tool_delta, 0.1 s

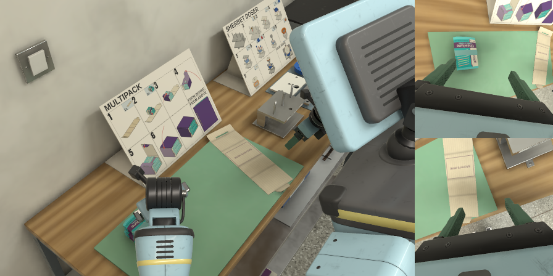R 282 873 942, -29 90 32, 72 -1 69, 84. L -119 826 646, -13 84 53, 83 -20 52, 110. Base. Camera 1017, 0 68 73, 100 0 0

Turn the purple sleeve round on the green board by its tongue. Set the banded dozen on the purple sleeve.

R468456522499485507496 L494481535516490490500
